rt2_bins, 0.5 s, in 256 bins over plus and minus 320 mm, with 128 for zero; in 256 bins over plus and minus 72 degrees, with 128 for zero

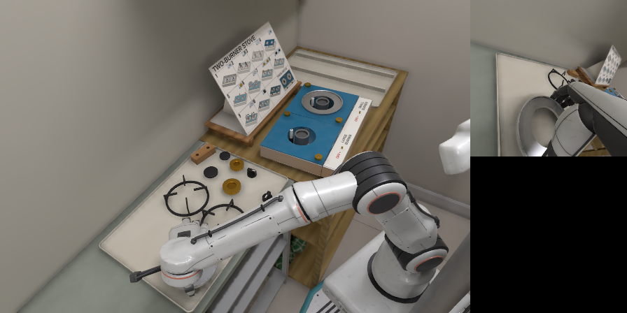R 430 491 40, 1 -1 -100, 91 -43 2, 136, tips 21 -21 171, 30 158 171, 6 159 171, -17 155 170, -40 151 143. Base. Camera -77 595 942, 60 -36 -71, -58 -81 -8

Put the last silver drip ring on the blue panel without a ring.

0 137 94 147 128 128 138 0 128 128 128 128 128 128 128 128 128 128 128 128 128 128 128 128 128 128
